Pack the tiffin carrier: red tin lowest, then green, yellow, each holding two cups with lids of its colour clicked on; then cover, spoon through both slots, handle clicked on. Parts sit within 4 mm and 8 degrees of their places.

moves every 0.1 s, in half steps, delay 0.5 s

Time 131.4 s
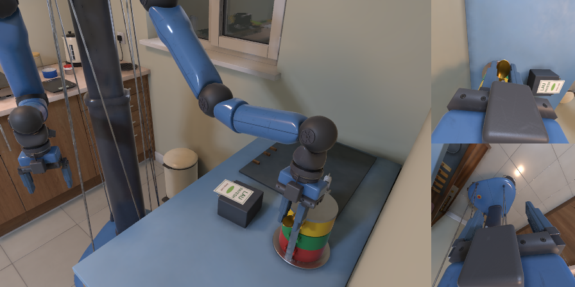C532 R379647414500600500404500472094e340605482 L547629366488598487427501568028e503580435

hold
L500500500
hold
L499500502500500500518
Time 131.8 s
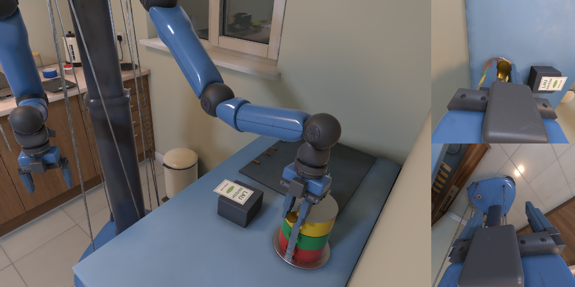C532 R379647414500600500404500472094e340605482 L551629370488598486427501568028e504580437

hold
L500498500
hold
hold
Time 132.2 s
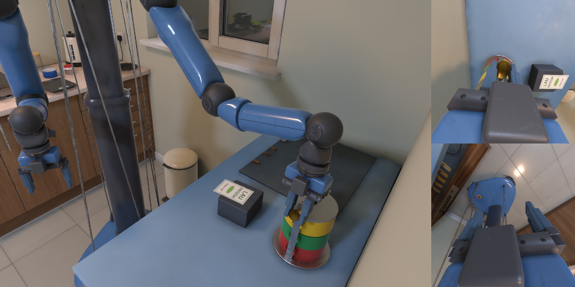C532 R379647414500600500404500473094e340605482 L552629371488598486427501568028e504580437

hold
L500498500
L500484500
L500464500
L500442500
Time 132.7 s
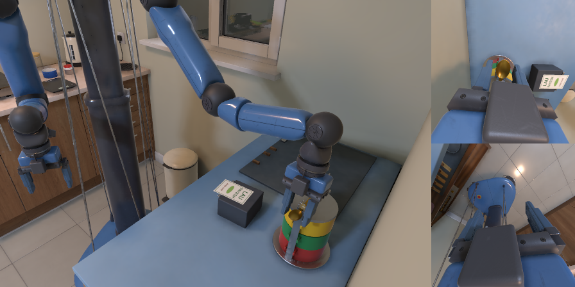C532 R379647414500600500404500473094e340605482 L552629371488598486427501568046e504580437

L500432503
L505448517
L512476536
L524504563501500496500
L534520586502500491500
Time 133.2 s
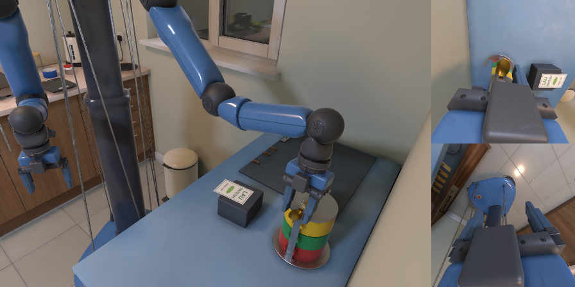C532 R379647414500600500404500473094e340605482 L552624371488598486427501568046e505579436

L538532597505500491500
L538536597503498493497
L538538597502498491497
L538538597503498490500
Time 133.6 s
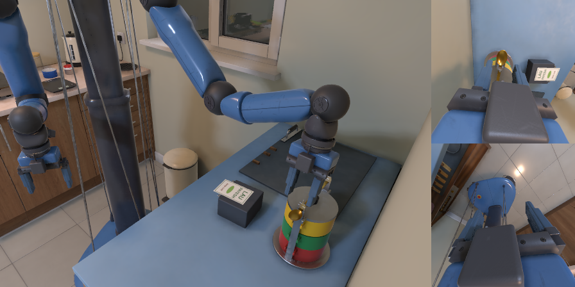C532 R379647414500600500404500473094e340605482 L554614376489598486427501568046e506581440

L536538596505500491500
L536538596503500493500
L539536595502498491500
L538536597502498491500
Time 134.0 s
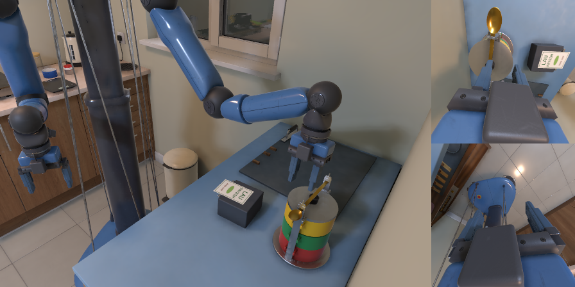C532 R379647414500600500404500472094e340605482 L562622397496599488426505567046e504590452

L536536596503498493500
L536538596505498491500
L538536597503500490500
L536534598502500491497
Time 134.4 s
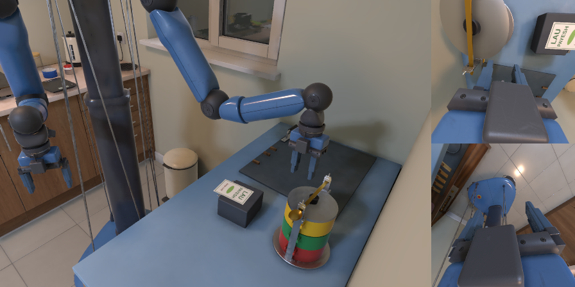C532 R379647414500600500404500473094e340605482 L570630418502599490426508567043e502596463

L534530599503498493500
L531524602505498491500
L530518603503498490500
L526512605503498490500
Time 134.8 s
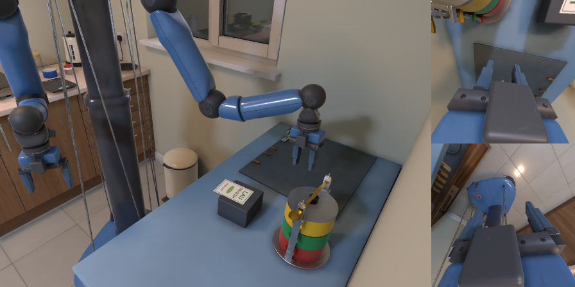C532 R379647414500600500404500473094e340605482 L577637437508599492426511566043e500599470

L523504606502500491500
L522500607503500493500
L519500607505498491500
L519500607503498490500
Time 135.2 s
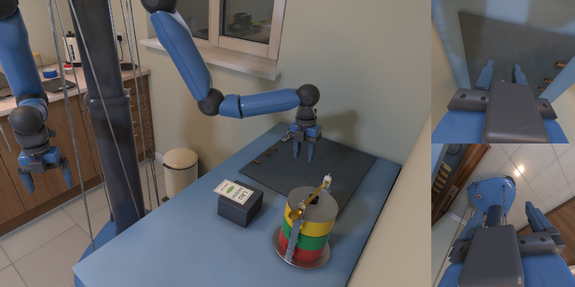C532 R379647414500600500404500473094e340605482 L585644462515599494426515566040e498601480

L520500606502498491500
L520498609503498493497
L520498609503500493500
L520498606502500491500
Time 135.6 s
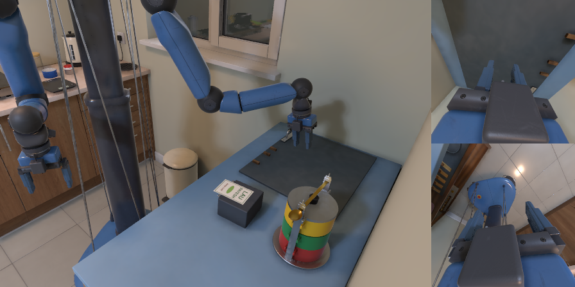C532 R379647414500600500404500472094e340605482 L589646483520598496427518566040e498601486

L519498607503498490500
L519498607505498491500
L520500606505498491500
L520504603503498490500
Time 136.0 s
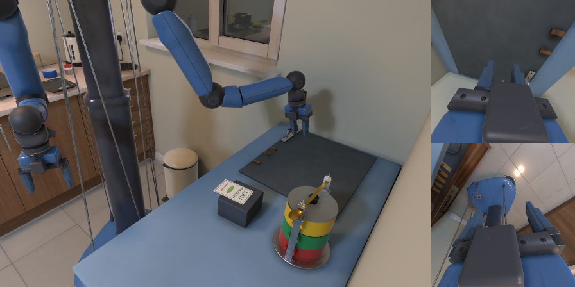C532 R379647414500600500404500473094e340605482 L594646510527596498428522565040e501599496

L515512589
L512522568501498496500
L507540536
L501556511501500498500
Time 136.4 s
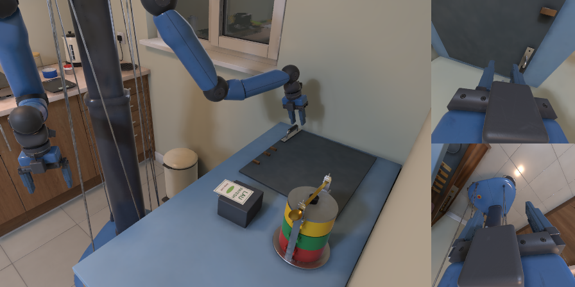C532 R379647414500600500404500473094e340605482 L597646531533594500429525565037e503597503

L500554500
L500540497
L500520497
L500506500
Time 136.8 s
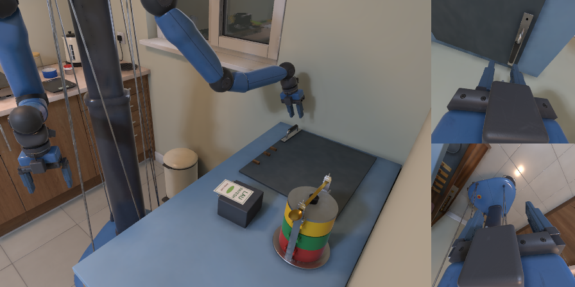C532 R379647414500600500404500472094e340605482 L601650551538592502429528565037e508590513

hold
hold
L498508499
L497518497
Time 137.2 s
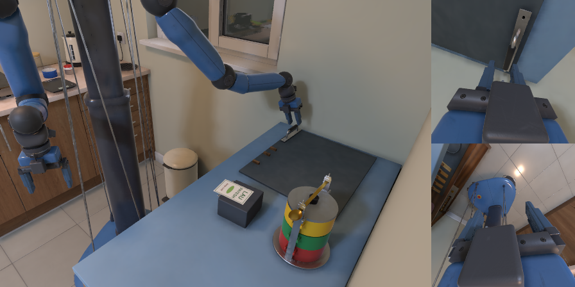C532 R379647414500600500404500473094e340605482 L601660551538592502429528565037e509589513

L498526499
L500528500
L500526500
L500518500
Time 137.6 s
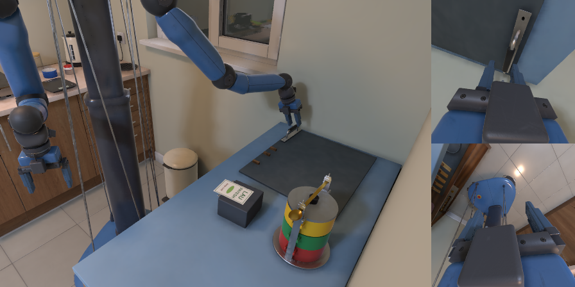C532 R379647414500600500404500472094e340605482 L601660552538592502429528565037e510589513

L500508500
hold
L498500499
L498500499500500500471
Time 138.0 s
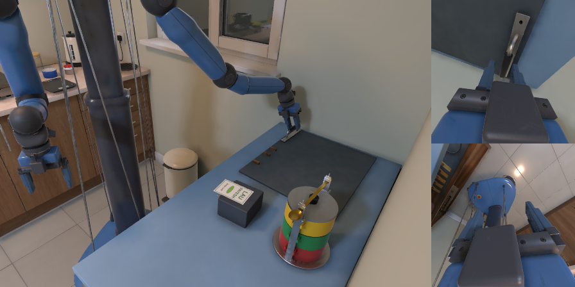C532 R379647414500600500404500473094e340605482 L601666551538592502429528565037e511588514

hold
hold
hold
hold
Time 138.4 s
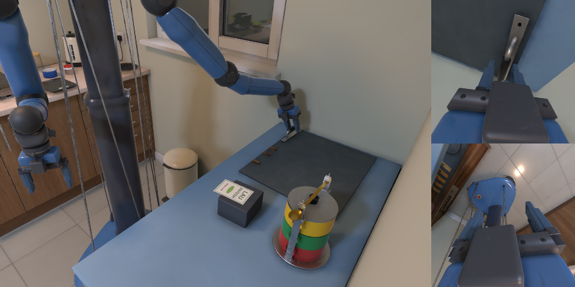C532 R379647414500600500404500473094e340605482 L601668551538592502429528565037e512587515

hold
hold
hold
hold
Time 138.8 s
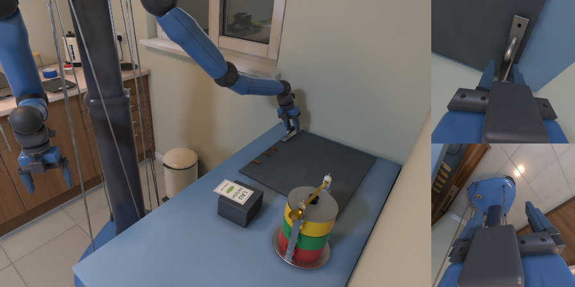C532 R379647414500600500404500473094e340605482 L601668551538592502429528565026e512587514

hold
L500486500
L498470499
L497464488
L494464472
L488462444
L484460418
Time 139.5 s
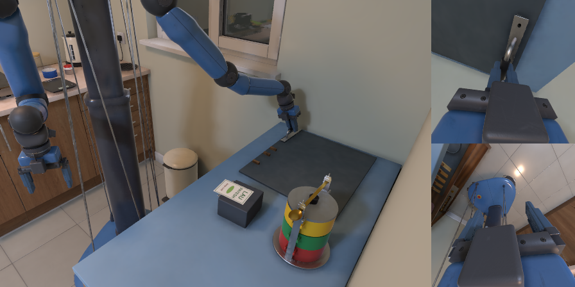C532 R379647414500600500404500473094e340605482 L601668551538592502429528565015e511588514

L482460404
L482460401
L481462400
L481464400
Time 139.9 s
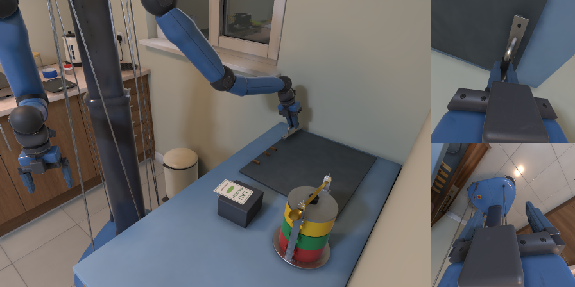C532 R379647414500600500404500472094e340605482 L600660547538592502429528565015e506594509

L481464400
L481464400
L482464398
L482464398
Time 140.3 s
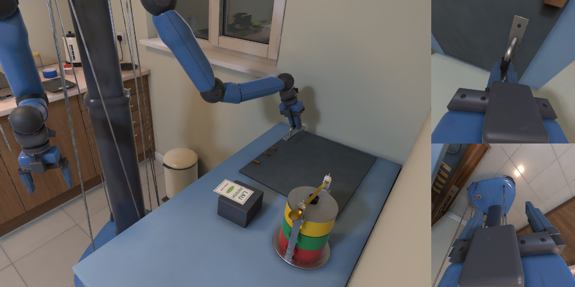C532 R379647414500600500404500473094e340605482 L596651526539592502429528565015e497601498

L481464400
L481464400
L482464401
L482464401
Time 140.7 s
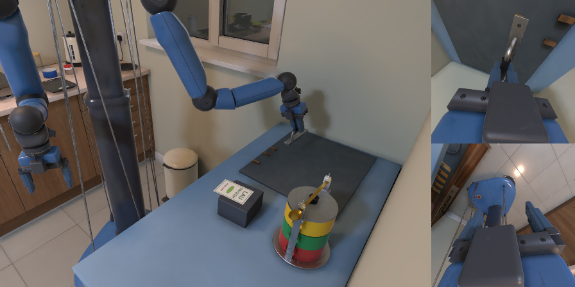C532 R379647414500600500404500472094e340605482 L592643504539592502429528565015e491604490

L481464400
L481464400
L481464400
L481464400
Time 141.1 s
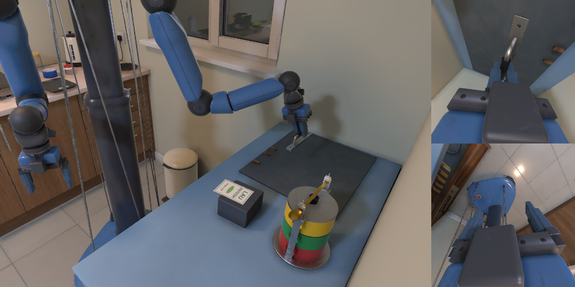C532 R379647414500600500404500473094e340605482 L588636482539592502429528565015e489605483

L481462400
L479462401
L481464403
L482464401
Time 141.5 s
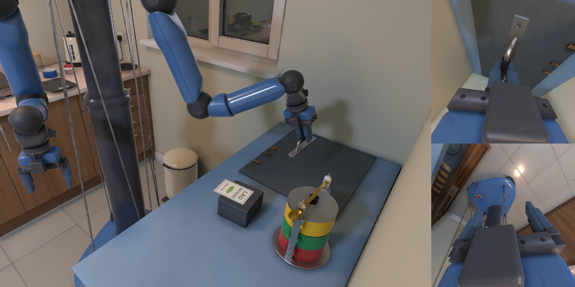C532 R379647414500600500404500473094e340605482 L584628460539592502429528565015e490604476

L481464400
L481464400
L479464401
L479464401
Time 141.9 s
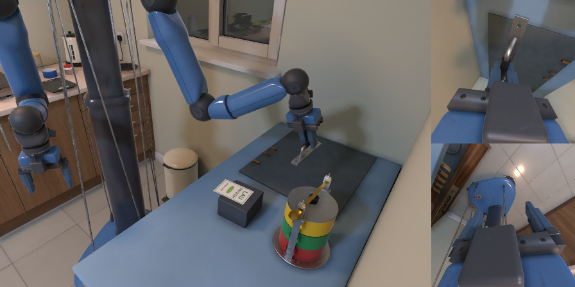C532 R379647414500600500404500472094e340605482 L580620438538592502429528565015e494601467

L479468401
L481472405
L485482429
L491496454
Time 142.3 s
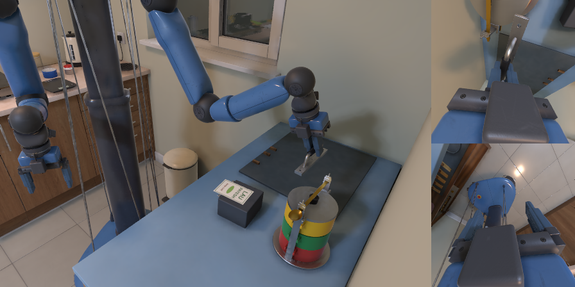C532 R379647414500600500404500473094e340605482 L576612415538592502429528565015e498595455

L496512479
L499520494
L499516502
L499506502
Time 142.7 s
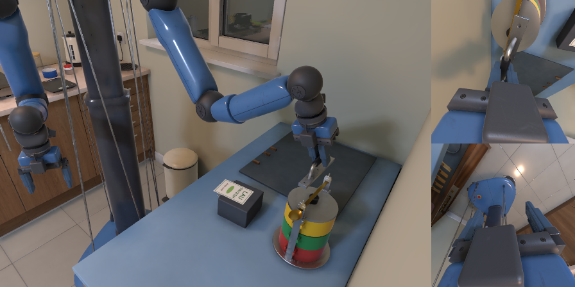C532 R379647414500600500404500473094e340605482 L572606394538592502429528565015e500588443

L500502500
L500500500
hold
hold
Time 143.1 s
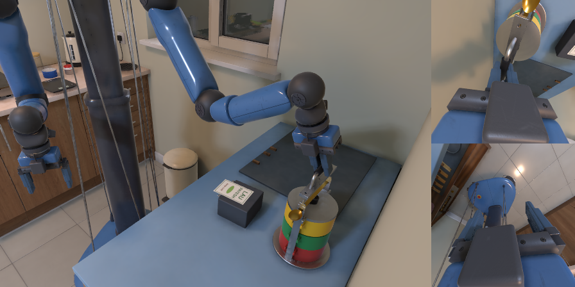C532 R379647414500600500404500472094e340605482 L571608390538592502429528565015e499588442

hold
hold
L499506502
L497516500
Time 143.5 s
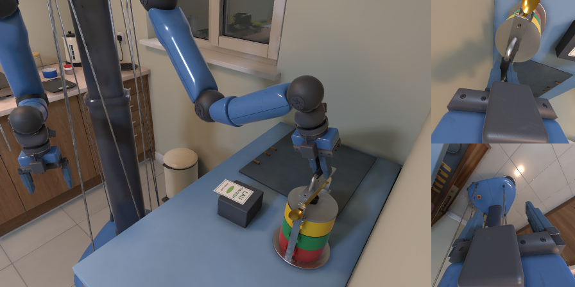C532 R379647414500600500404500473094e340605482 L571609390538592502429528565015e499588442

L498520499
L500518500
L499512502
hold
hold
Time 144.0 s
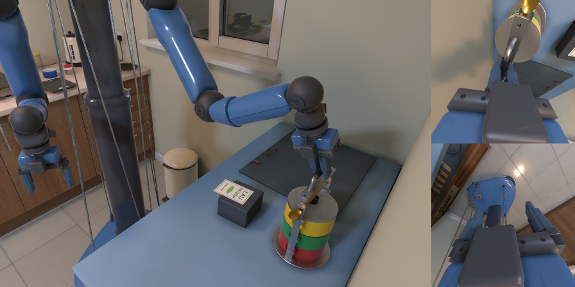C532 R379647414500600500404500473094e340605482 L571611390538592502429528565015e499589443

L502510501
L503516500
L504524501
L507530501
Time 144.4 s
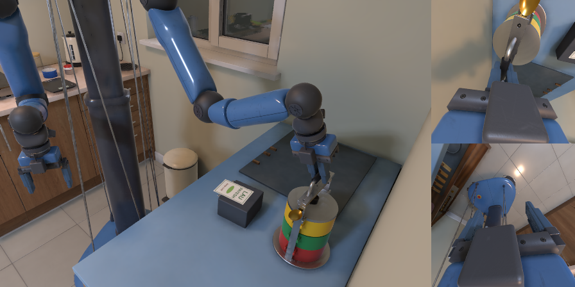C532 R379647414500600500404500473094e340605482 L571613390538592502430528565015e498589443

L506530502
hold
L504524501
L502516501
L502508501
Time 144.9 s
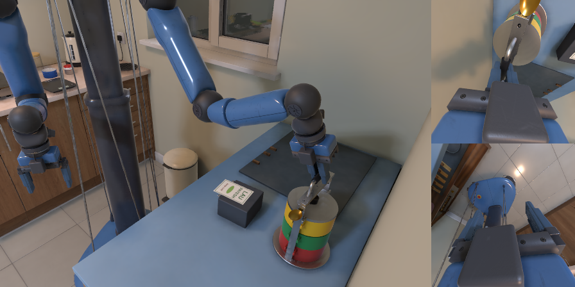C532 R378647414500600500404500473094e340605482 L571614390539592501430529565015e498589443

L499502502
hold
hold
hold
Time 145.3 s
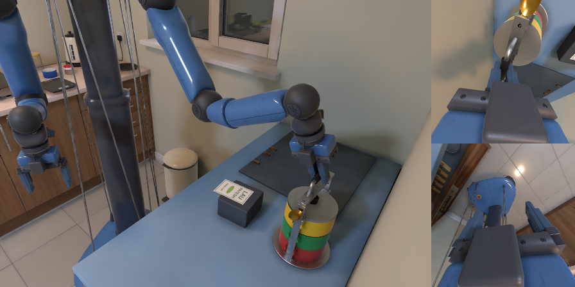C532 R378647414500600500404500473094e340605482 L571614390540592501430530565015e498590443

L499498502
L499494502
hold
hold
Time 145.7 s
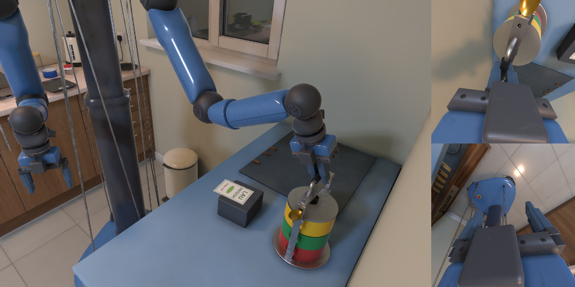C532 R379647414500600500404500472094e340606482 L571614390539592502430529565015e498590443

hold
L500494500500500500521
hold
hold
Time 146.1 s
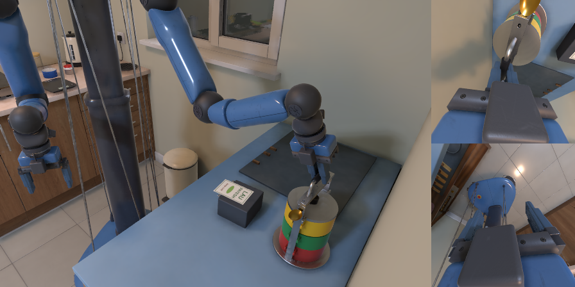C532 R379647414500600500404500473094e340606482 L571614390539592502429528565015e498590443

hold
hold
L499502502
L499494502
L499476502
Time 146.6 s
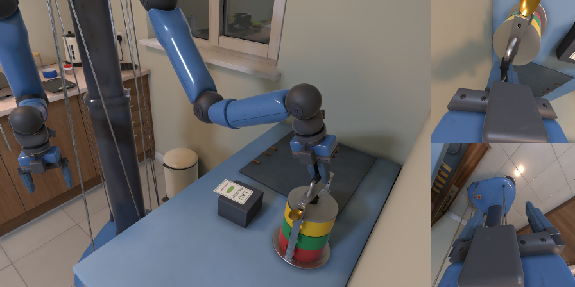C532 R379647414500600500404500472094e340605482 L571613390539592502429529565030e498589443

L497458503
L494448511
L482452529497500497511
L465468556493500492500
L451482576490500490521
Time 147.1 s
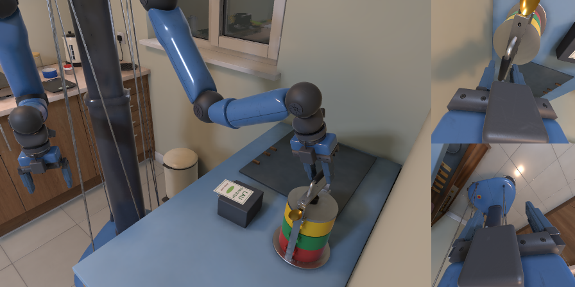C532 R379647414500600500404500473094e340605482 L571612390539592502429528565036e498589443

L445490587489500488500
L443494590490500487531
L444496589492500488500
L454496573492500491509
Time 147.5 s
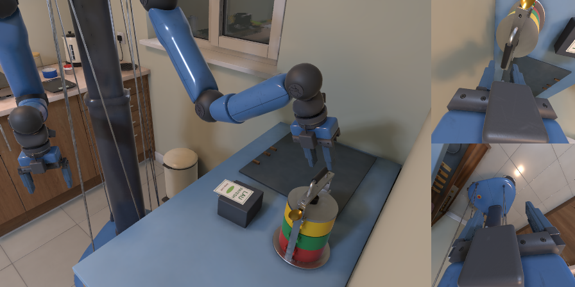C532 R379647414500600500404500473094e340605482 L568602394540592500430531565036e497591446

L469498552495498493500
L485500529498498496500
L494500511
hold
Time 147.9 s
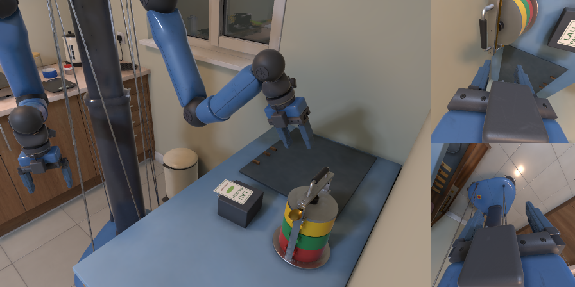C532 R379647414500600500404500473094e340606482 L556599413549587493434542562067e484603461

hold
hold
hold
hold
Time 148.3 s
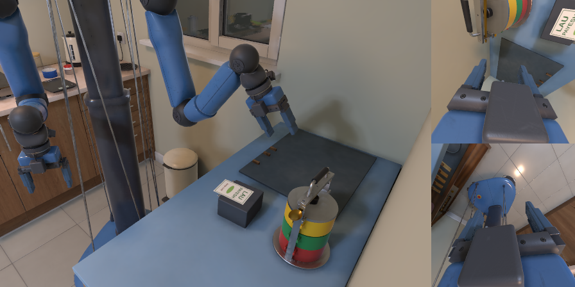C532 R379647414500600500404500473094e340605482 L550599423553584490436548560070e478606467

L500500500
hold
hold
hold
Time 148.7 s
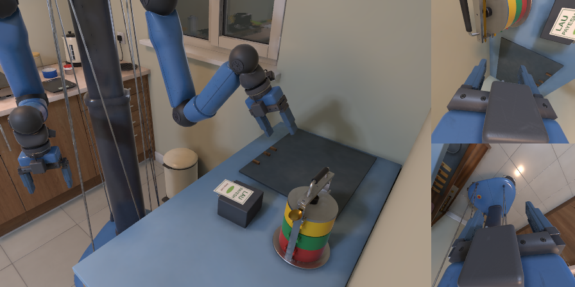C532 R379647414500600500404500473094e340605482 L550599423553584490435547560070e478606467

hold
hold
hold
hold
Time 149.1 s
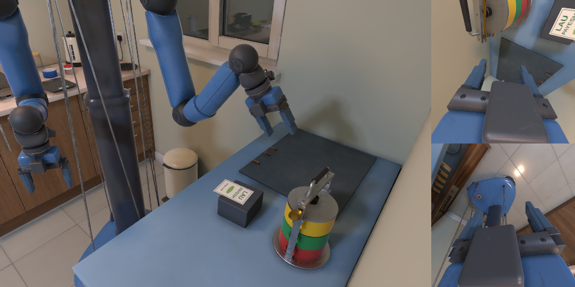C532 R379647414500600500404500473094e340605482 L550599423553584490435547560070e478606467

hold
hold
hold
hold
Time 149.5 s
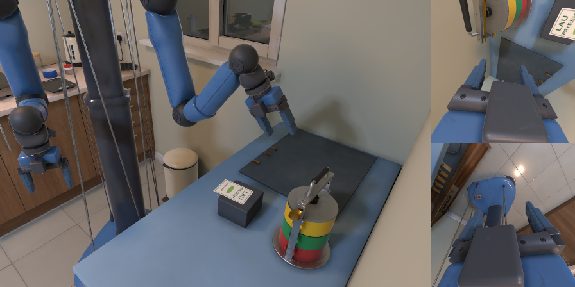C532 R379647414500600500404500473094e340605482 L550599423553584490435547560070e478606467

done
